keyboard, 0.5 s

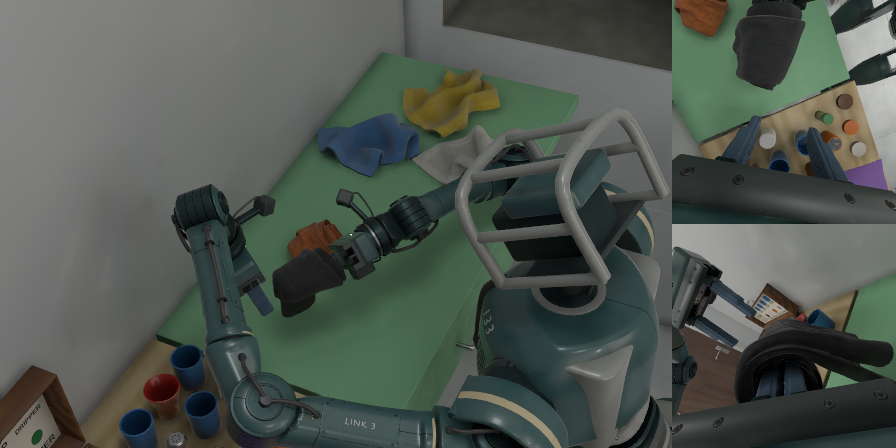R -157 1232 1180, -86 14 -48, -28 66 70, 4. L -221 1175 1102, 23 97 11, 46 -1 -89, 56. Base. Camera 2174, -6 68 73, 100 8 0

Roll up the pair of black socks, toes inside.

R> a3 f2 s5 l1 x4
